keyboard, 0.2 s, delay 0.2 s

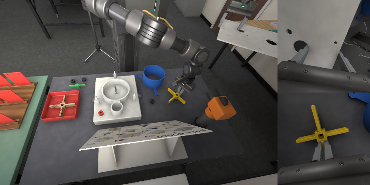R 289 636 462, 0 100 0, -65 0 76, 7. L 511 331 697, 0 100 0, -89 -1 46, 82. Base. Camera 667, 4 81 58, 100 -5 0

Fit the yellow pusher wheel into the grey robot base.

R> a24 r33 w5 x7 L> x10
